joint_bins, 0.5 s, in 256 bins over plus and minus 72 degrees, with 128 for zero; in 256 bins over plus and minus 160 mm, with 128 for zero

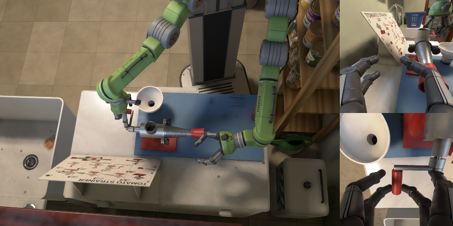R joints 48 -28 86 44 45 -130 13, 335 -488 141, -3 0 -100, 97 -26 -3, 88, tips 18 -29 147, 18 74 147, -18 16 146, -18 -15 146. L joints -19 29 19 27 104 -82 8, 564 -212 155, -2 -97 -25, -100 4 -7, 42, tips 19 15 146, 18 -44 147, -18 -44 146, -18 74 147. Torso joints 832. Base. Camera 864 -248 1424, -35 -4 -94, 16 98 -10

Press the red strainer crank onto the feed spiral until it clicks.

129 130 125 130 129 127 128 196 128 128 128 128 132 125 128 128 128 128 128 128 128 128 129 126 128 128 127 87 128 128 128 128 128 128 128 128 128 128 128 128 129 128 128 128
